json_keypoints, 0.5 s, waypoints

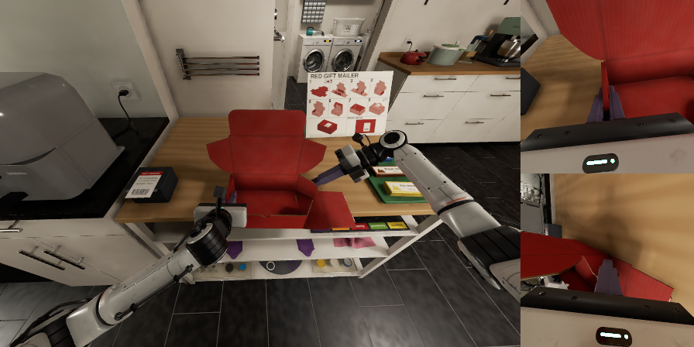R 559 -183 907, 1 75 -66, 1 -66 -75, 0. L 520 98 897, 86 -1 -50, -1 -100 0, 9. Base. Head 0 45. Camera 152 0 1364, 71 0 -70, 0 -100 0
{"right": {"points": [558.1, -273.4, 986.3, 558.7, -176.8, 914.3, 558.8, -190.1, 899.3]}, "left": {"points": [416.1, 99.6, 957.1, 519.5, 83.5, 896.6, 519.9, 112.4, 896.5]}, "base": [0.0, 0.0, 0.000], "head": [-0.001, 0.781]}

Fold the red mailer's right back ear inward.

{"right": {"points": [532.0, -220.3, 987.1, 531.7, -123.4, 915.6, 531.8, -136.6, 900.5]}, "left": {"points": [416.6, 98.5, 957.0, 520.3, 88.5, 896.6, 520.3, 108.5, 896.5]}, "base": [0.0, 0.1, 0.000], "head": [-0.004, 0.780]}
